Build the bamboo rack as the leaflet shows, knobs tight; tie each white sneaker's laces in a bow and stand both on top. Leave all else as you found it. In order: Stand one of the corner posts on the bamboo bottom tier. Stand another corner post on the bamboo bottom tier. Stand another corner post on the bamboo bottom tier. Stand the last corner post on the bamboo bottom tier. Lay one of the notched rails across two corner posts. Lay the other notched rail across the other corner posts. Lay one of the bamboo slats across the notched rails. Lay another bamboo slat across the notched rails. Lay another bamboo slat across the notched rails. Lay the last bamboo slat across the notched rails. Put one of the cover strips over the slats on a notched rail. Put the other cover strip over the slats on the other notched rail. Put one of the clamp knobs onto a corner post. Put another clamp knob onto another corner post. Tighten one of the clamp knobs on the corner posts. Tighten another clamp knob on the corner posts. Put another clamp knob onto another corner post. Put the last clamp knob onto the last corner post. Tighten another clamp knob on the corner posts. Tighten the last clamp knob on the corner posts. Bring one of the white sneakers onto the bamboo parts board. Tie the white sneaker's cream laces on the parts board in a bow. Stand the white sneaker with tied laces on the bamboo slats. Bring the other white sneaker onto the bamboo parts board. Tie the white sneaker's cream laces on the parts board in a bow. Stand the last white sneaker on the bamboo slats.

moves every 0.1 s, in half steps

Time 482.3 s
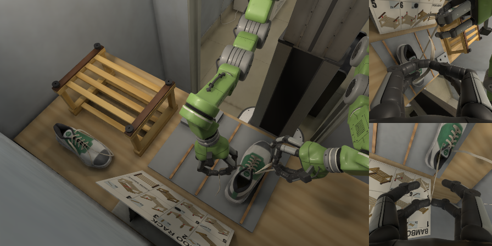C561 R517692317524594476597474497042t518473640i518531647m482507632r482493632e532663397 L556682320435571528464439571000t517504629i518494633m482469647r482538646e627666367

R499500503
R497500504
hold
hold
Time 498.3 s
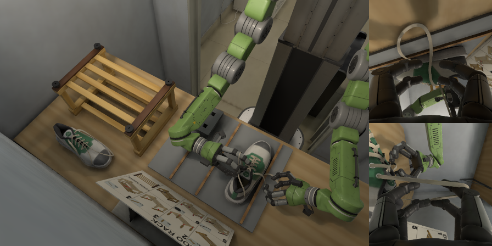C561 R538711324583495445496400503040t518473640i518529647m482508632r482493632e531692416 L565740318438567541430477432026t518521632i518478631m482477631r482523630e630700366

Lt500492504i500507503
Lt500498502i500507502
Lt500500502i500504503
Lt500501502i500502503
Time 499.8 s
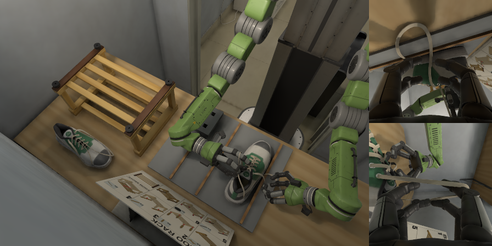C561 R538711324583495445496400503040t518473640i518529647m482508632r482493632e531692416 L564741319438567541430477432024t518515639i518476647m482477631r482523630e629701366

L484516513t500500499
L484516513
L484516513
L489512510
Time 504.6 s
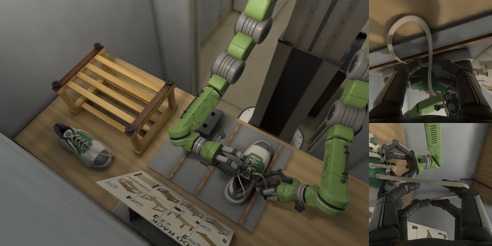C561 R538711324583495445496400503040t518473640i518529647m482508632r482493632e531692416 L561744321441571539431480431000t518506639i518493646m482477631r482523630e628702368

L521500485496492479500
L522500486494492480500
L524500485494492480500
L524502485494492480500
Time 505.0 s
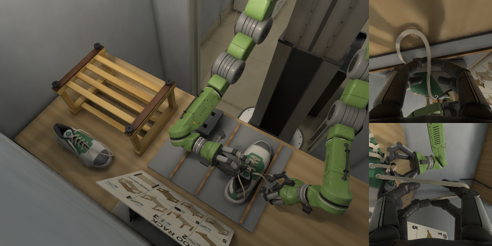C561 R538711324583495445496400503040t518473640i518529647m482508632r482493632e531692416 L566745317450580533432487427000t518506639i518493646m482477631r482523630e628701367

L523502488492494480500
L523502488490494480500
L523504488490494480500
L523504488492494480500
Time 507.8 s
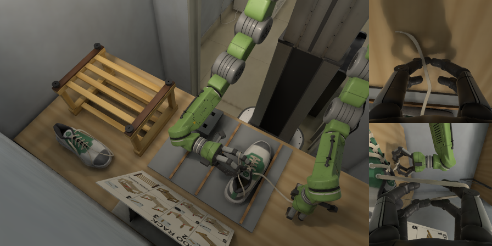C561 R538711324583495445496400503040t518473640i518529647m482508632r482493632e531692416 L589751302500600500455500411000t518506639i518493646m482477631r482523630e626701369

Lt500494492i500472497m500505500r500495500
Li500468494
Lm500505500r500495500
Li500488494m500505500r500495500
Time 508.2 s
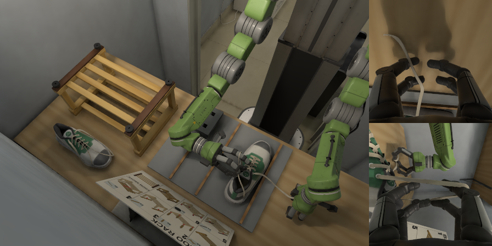C561 R538711324583495445496400503040t518473640i518529647m482508632r482493632e531692416 L589751302500600500455500411018t518501631i518467641m482482631r482518630e626701369

Li500498493m500505500r500495500
Li500502493m500505500r500495500
Li500504493m500505500r500495500
Li500505496m500505500r500495500
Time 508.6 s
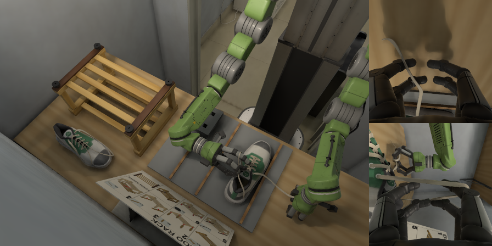C561 R538711324583495445496400503040t518473640i518529647m482508632r482493632e531692416 L589751302500600500455500411018t518500631i518466633m482487631r482513631e626701369

Li500505498m500505500r500495500
Li500504499m500505500r500495500
Li500505500m500505500r500495500
Li500505500m500505500r500495500
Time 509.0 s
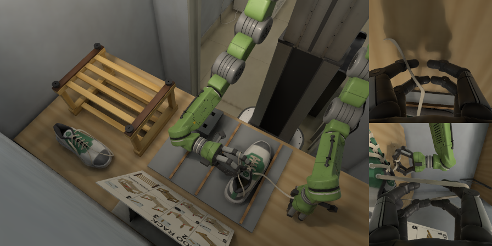C561 R538711324583495445496400503040t518473640i518529647m482508632r482493632e531692416 L589751302500600500455500411013t518500631i518472631m482493631r482507631e626701369

Li500505500m500505500r500495500
Li500505499m500506499r500494499
Li500505500m500506499r500494499
Li500505500m500506498r500494498
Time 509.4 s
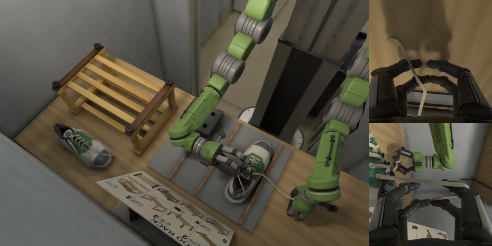C561 R538711324583495445496400503040t518473640i518529647m482508632r482493632e531692416 L589751302500600500455500411007t518500631i518478630m482494633r482506633e626701369

Li500505501
Li500505500
Li500505500
Li500505499
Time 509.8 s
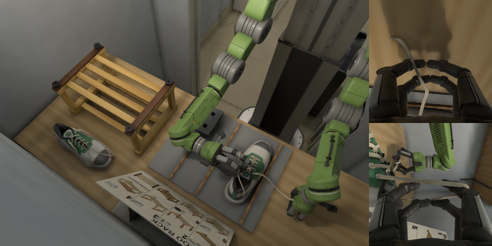C561 R538711324583495445496400503040t518473640i518529647m482508632r482493632e531692416 L589751302500600500455500411001t518500631i518484631m482494633r482506633e626701369

Li500505500
Li500505500
Li500505500
Li500506499m500504497r500496497
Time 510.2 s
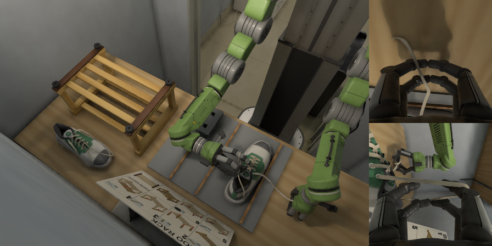C561 R538711324583495445496400503040t518473640i518529647m482508632r482493632e531692416 L589751302500600500455500411000t518501632i518489631m482494633r482506633e626701369

Li500506499
Li500506499
Li500506499r500497498
Li500507499m500503498
Li500507498
Li500508498
Li500508498
Lt500497497i500504497r500496497
Lt500492494i500510492m500510493r500490493
Lt500486489i500519485m500519486r500481486
Lt501481484i500527477m500527477r500473478
Lt501480482i500529475m500529475r500472475
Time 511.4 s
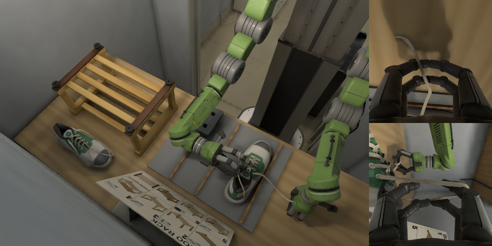C561 R538711324583495445496400503040t518473640i518529647m482508632r482493632e531692416 L589751302500600500455500411000t519502631i518493631m482495631r482505631e626701369

Lt500481483i500529476m500528476r500472476
hold
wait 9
L503490501505492509500
L503482501510484515500
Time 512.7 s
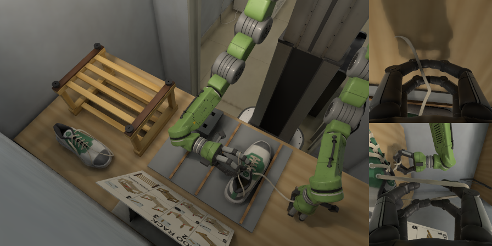C561 R537711324583495445496400503040t518473640i518529647m482508632r482493632e531692416 L589750302496600502458500409000t518502631i518493631m482495631r482505631e626701369

L503480501514480518500
L503480501515480517500
L504480500515478517500
L503480501513480516500
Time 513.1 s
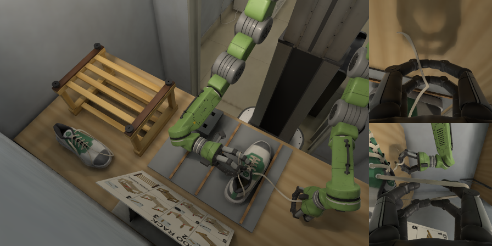C561 R538711324583495445496400503040t518473640i518529647m482508632r482493632e531692416 L589746302483598511472506404000t518502631i518493631m482495631r482505631e628698366

L501488502508488512500
hold
L501498502
hold
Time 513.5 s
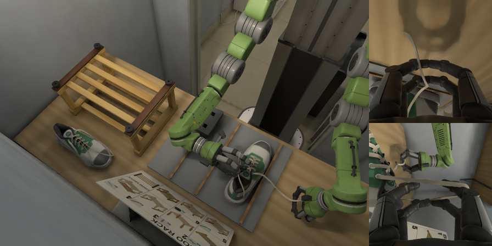C561 R538711324583495445496400503040t518473640i518529647m482508632r482493632e531692416 L589745302479597513475508403000t518502631i518493631m482495631r482505631e629697365

hold
Lt500496506i500508501m500503503r500498503
Lt500505508m500486507r500514507
Li500508502m500486507r500514507
Lt501504503i500508501m500485506r500516506
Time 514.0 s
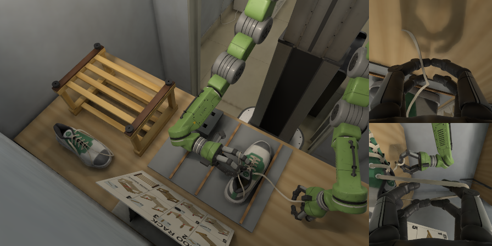C561 R538711324583495445496400503040t518473640i518529647m482508632r482493632e531692416 L589745302479597513475508403000t518507639i518495637m482484638r482516638e629697365

Li500508501m500490505r500515505
Lt500500501i500505502m500493504r500512504
Li500502502m500494503r500510503
Lt500499500i500500503m500495503r500507503
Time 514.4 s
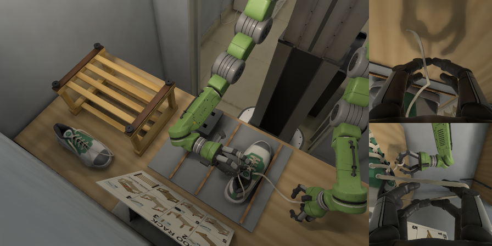C561 R538711324583495445496400503040t518473640i518529647m482508632r482493632e531692416 L589745302479597513475508403000t518509642i518496641m482475643r482530643e629697365

Lt500502503i500499503m500495503r500506503
Lt500506505i500499503m500495503r500505503
Li500498503r500505502
Lt500503502i500497503
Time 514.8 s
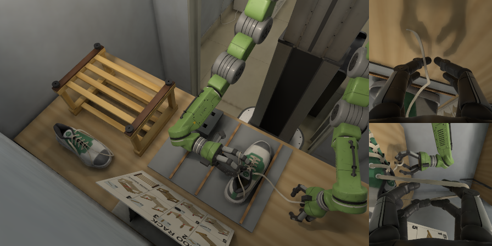C561 R538711324583495445496400503040t518473640i518529647m482508632r482493632e531692416 L589745302479597513475508403005t518514646i518493645m482469646r482537646e629697365

Li500498502
hold
hold
hold
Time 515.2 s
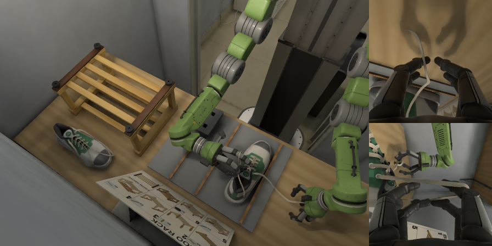C561 R538711324583495445496400503040t518473640i518529647m482508632r482493632e531692416 L589745302479597513475508403007t518515646i518492647m482469646r482538646e629697365

hold
Li500499500
Lt500493500
hold
Li500499500
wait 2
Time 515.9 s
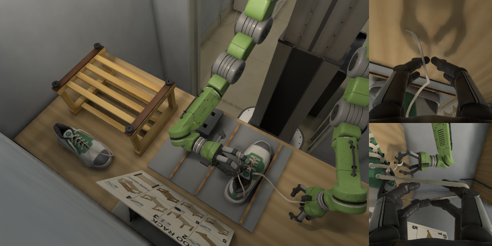C561 R538711324583495445496400503040t518473640i518529647m482508632r482493632e531692416 L589745302479597513475508403001t518508646i518490647m482469646r482538646e629697365

hold
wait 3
L503480501508496507500
L506462499517490516500
L509452495522488520500
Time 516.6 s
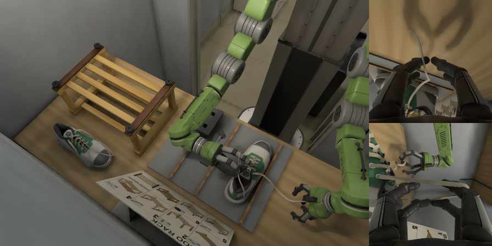C561 R538711324583495445496400503040t518473640i518529647m482508632r482493632e531692416 L589740302472594520479514403001t518508646i518490647m482469646r482538646e629695363

L507452496523486522500
L507450496523486522500
L508450498523488522500
L508450498523488522500
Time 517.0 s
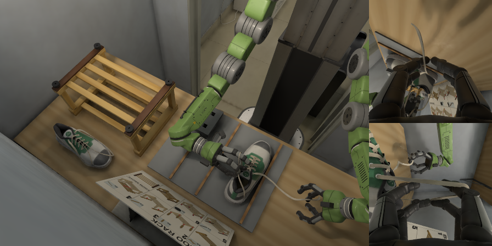C561 R538711324583495445496400503040t518473640i518529647m482508632r482493632e531692416 L590730301455584531485527405001t518508646i518490647m482469646r482538646e632688358

L508450498523488522500
L508452498522488520500
L507458501521488519500
L505474502513492511500
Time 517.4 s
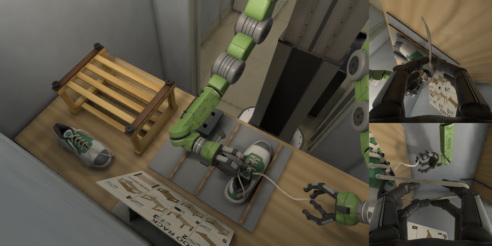C561 R538711323583495445496400503040t518473640i518529647m482508632r482493632e531692416 L591720301442572538489540409001t518508646i518490647m482469646r482538646e636680354

L501490502505498504500
hold
hold
hold
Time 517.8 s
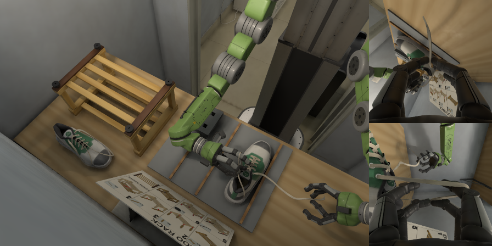C561 R538711323583495445496400503040t518473640i518529647m482508632r482493632e531692416 L591720301441571539488540409001t518508646i518490647m482469646r482538646e636679353

hold
L502498504
hold
Lt500490494i500509495
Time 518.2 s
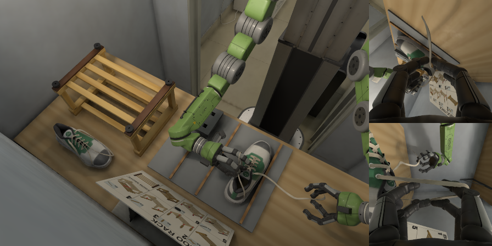C561 R538711324583495445496400503040t518473640i518529647m482508632r482493632e531692416 L591720301441571539488540409001t518507646i518491647m482469646r482538646e636679353

Lt500486492i500511494
Li500511494
Li500511494
hold
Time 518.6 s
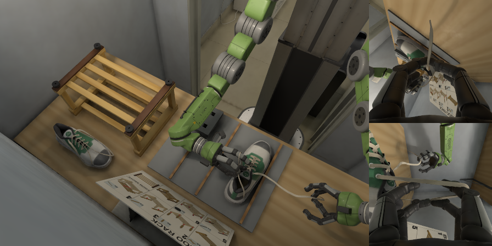C561 R538711323583495445496400503040t518473640i518529647m482508632r482493632e531692416 L591720301441571539488540409000t518501642i518492645m482469646r482538646e636679353

hold
Li500512493
hold
Lt500493496i500513493
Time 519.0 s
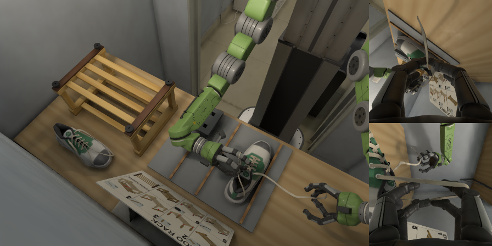C561 R538711324583495445496400503040t518473640i518529647m482508632r482493632e531692416 L591720301441571539488540409000t518501642i518491645m482469646r482538646e636679353

Li500514493
hold
hold
hold
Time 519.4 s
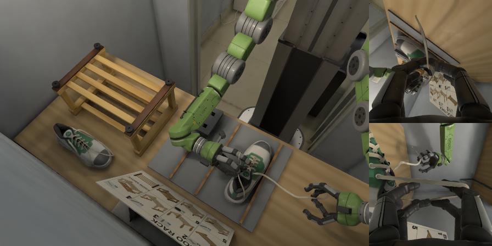C561 R538711324583495445496400503040t518473640i518529647m482508632r482493632e531692416 L591720301441571539488540409000t518501642i518491645m482469646r482538646e636679353

hold
hold
hold
hold
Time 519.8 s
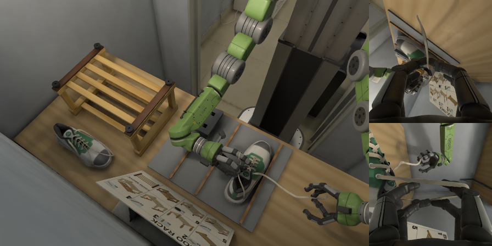C561 R538711324583495445496400503040t518473640i518529647m482508632r482493632e531692416 L591720301441571539488540409000t518501642i518491645m482469646r482538646e636679353

hold
hold
hold
hold
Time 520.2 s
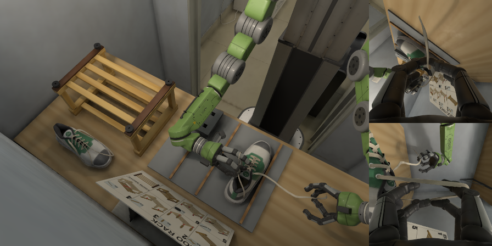C561 R538711324583495445496400503040t518473640i518529647m482508632r482493632e531692416 L591720301441571539488540409000t518501642i518491645m482469646r482538646e636679353

hold
L499514503495500494500
L497532504491502487500e491516509
L497540506486502482500e489518513
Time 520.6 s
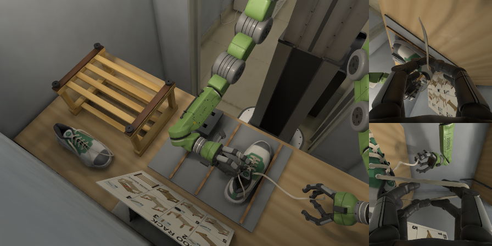C561 R538711323583495445496400503040t518473640i518529647m482508632r482493632e531692416 L591724301446576536490537408000t518501642i518491645m482469646r482538646e635681355

Re499500498 L496540505486502482500e488526515
L497540504485502481500
L497542504485502481500
L497542504485502481500
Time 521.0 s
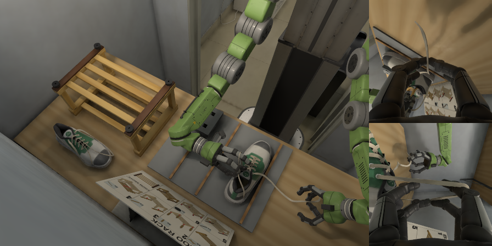C561 R538711324583495445496400503040t518473640i518529647m482508632r482493632e531692416 L591733301456585530493529405000t518501642i518491645m482469646r482538646e633687358

L496542505486504482500
L496540505485504483500
L498536505485502485500
L500520504
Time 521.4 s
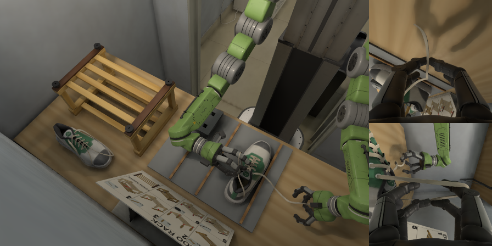C561 R538711323583495445496400503040t518473640i518529647m482508632r482493632e531692416 L590742301467592522493520402000t518501642i518491645m482469646r482538646e631692362

L499506503498500496500
hold
hold
hold
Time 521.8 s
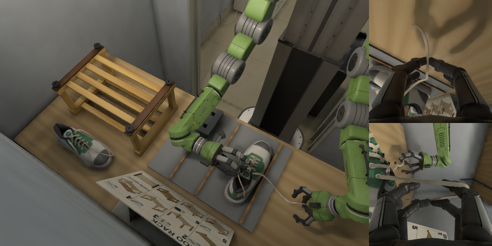C561 R538711324583495445496400503040t518473640i518529647m482508632r482493632e531692416 L590743301469593521494520402000t518501642i518491645m482469646r482538646e631693362

Lt500508504i500500502
hold
hold
hold
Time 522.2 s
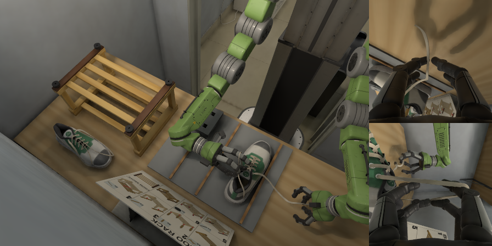C561 R538711324583495445496400503040t518473640i518529647m482508632r482493632e531692416 L590743301469593521494520402002t518509646i518490647m482469646r482538646e631693362

hold
hold
hold
hold
hold
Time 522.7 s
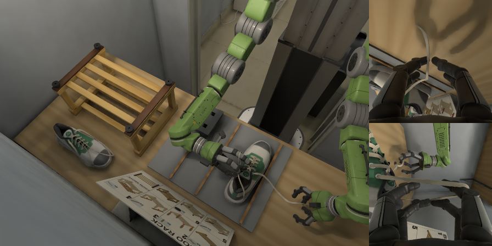C561 R538711324583495445496400503040t518473640i518529647m482508632r482493632e531692416 L590743301469593521494520402003t518509646i518490647m482469646r482538646e631693362

L504492503509502500500
L504486503519506502500
L505484502523508501500
L505486502525508501500
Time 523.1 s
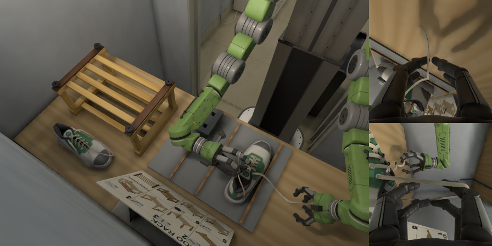C561 R538711324583495445496400503040t518473640i518529647m482508632r482493632e531692416 L591741302469590532490530405003t518509646i518490647m482469646r482538646e630688357

L505484502525508501500
L504484503525510501500e490448446
Re499500498 L505484504525510501500e489442445
Re499508498 L504484503522508500500e489442447
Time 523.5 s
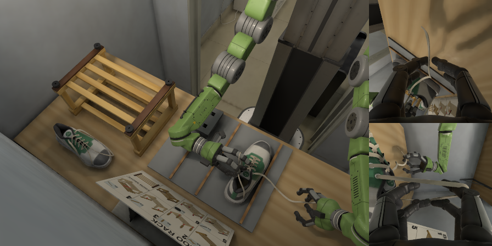C561 R538711323583495445496400503040t518473640i518528647m482508632r482493632e531691416 L592738302472582550484547413003t518509646i518490647m482469646r482538646e628677346

L503492505513504500500
hold
L502498504
hold
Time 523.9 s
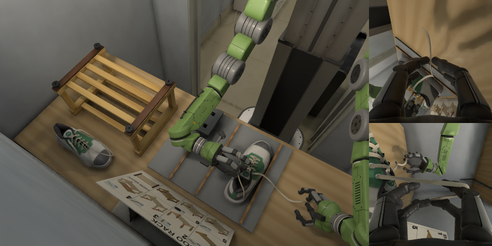C561 R538711323583495445496400503040t518473640i518529647m482508632r482493632e531693417 L592737302473579556482553417003t518509646i518490647m482469646r482538646e627673342

hold
hold
hold
hold
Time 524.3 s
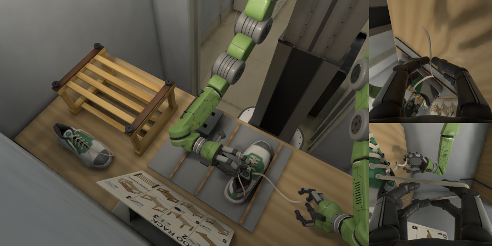C561 R538711324583495445496400503040t518473640i518529647m482508632r482493632e531692417 L592737302473579555482553417003t518509646i518490647m482469646r482538646e627673342

hold
hold
hold
hold
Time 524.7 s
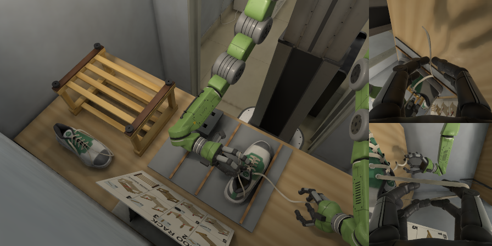C561 R538711324583495445496400503040t518473640i518529647m482508632r482493632e531692417 L592737302473579555482552417003t518509646i518490647m482469646r482538646e627673342

hold
hold
hold
hold
